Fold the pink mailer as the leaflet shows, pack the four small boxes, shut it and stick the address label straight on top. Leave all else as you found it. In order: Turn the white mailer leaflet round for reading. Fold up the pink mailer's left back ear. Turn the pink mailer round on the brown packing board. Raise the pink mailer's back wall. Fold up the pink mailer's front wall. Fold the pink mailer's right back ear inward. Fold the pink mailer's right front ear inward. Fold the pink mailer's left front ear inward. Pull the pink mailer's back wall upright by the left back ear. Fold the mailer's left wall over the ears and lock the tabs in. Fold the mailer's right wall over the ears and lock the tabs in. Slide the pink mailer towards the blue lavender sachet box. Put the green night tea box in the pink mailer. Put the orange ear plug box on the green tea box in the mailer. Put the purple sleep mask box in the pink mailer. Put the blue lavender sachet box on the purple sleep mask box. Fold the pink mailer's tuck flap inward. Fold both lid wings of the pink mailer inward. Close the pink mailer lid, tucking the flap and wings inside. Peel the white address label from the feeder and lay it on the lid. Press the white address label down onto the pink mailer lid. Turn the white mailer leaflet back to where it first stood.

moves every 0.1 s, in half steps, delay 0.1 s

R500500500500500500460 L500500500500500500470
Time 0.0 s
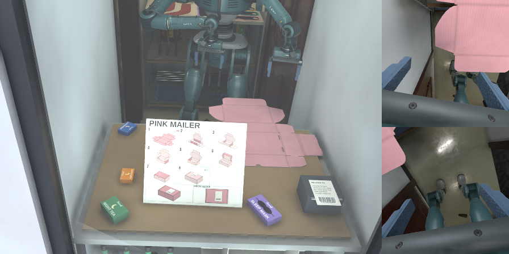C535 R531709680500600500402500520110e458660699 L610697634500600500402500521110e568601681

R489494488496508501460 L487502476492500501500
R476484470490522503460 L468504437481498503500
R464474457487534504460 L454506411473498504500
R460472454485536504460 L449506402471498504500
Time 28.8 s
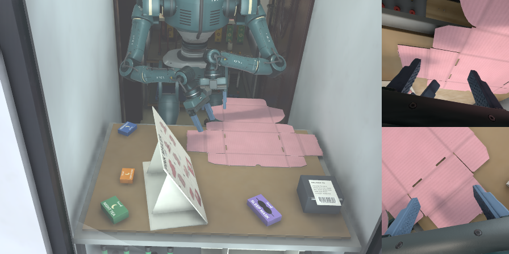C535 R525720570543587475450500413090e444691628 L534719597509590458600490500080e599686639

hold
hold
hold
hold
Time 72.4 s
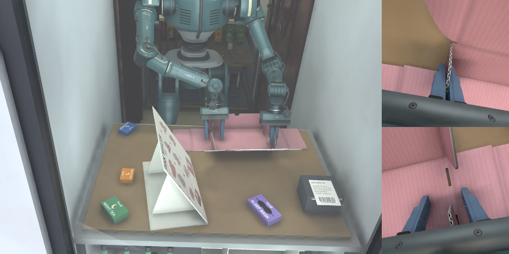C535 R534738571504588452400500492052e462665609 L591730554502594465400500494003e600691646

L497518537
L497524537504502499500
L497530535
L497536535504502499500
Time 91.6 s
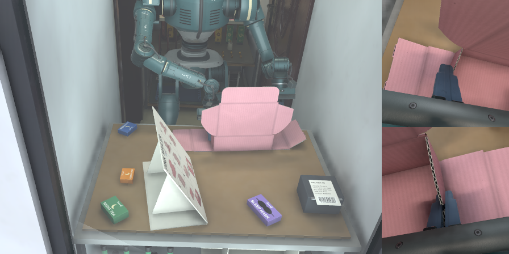C535 R531738569505587451400500491003e459664609 L596714569504589454400500490000e603700662

L483548476
L493532489
L500522500
L501520503
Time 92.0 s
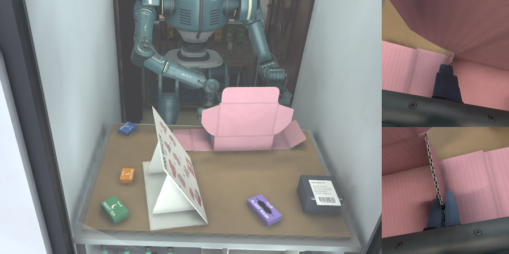C535 R531738569504587451400500491003e459664609 L592721565504590456401500490000e599700658

L502520501
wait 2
L502522501
R493536502501498498510 L502524501
hold
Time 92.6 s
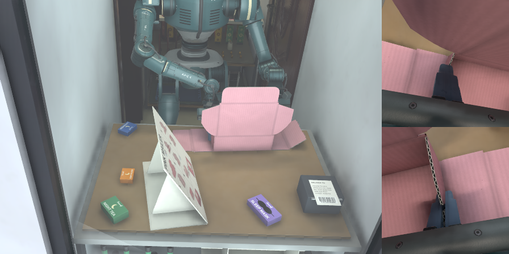C535 R531738569504587451400500491003e459664609 L592722565504589454401500490000e599701659

hold
hold
hold
L501520496
R489536501499502504500 L502518494
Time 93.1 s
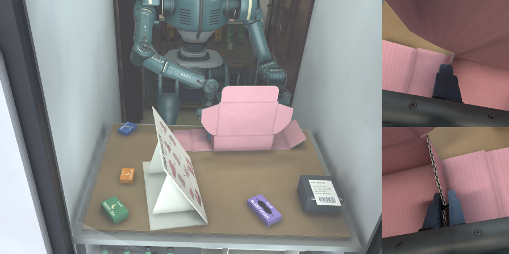C535 R531738569507587451401502490012e458664609 L593722566504589455401500490000e599701659

L501518492
L501516490
hold
R489536501499500502489
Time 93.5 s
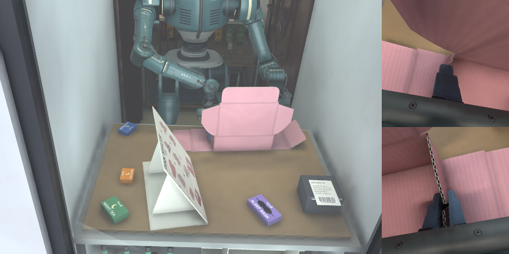C535 R531738569506586450401502490012e459664609 L593722565504589455401500490000e599700659

hold
hold
R493538502499500502500
hold
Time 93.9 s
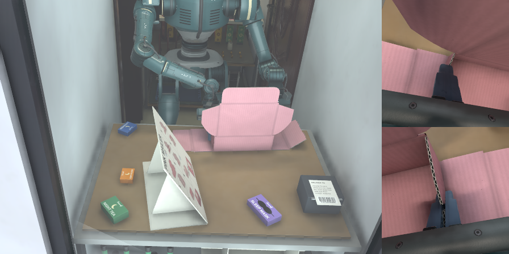C535 R531738569505587450400500490003e459664609 L593721565504589455401500490000e599700658

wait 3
R496528501500500500510 L501518496
R496518499 L500518500
R497512497
R495506496 L501518498
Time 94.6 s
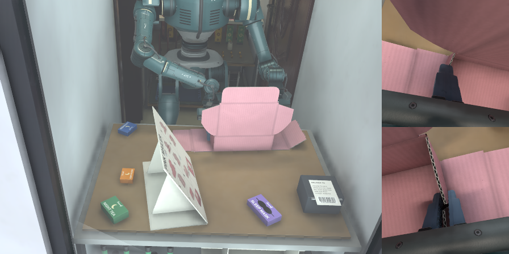C535 R531738569505587451400500490012e459664609 L593722566504589456401500490000e599700659

R494496504e492490498
R496490511
R500492500
R502504486
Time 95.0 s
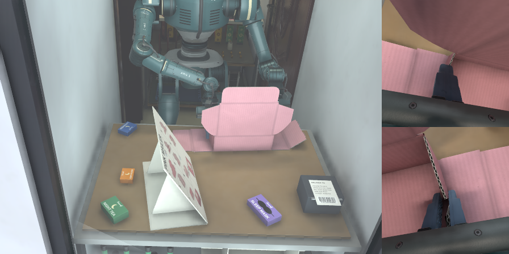C535 R530736570505587450400500490013e458663608 L593722565504589456401500490000e599700659

R504514489
R502520501
R500524506 L501514496
R499528508 L501512492
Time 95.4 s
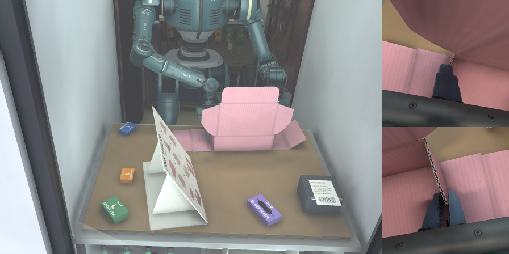C535 R530737568505587450400500490013e458663608 L593722566504589456401500490000e599700659

L501508490
L501508490
R500524506
L501510496
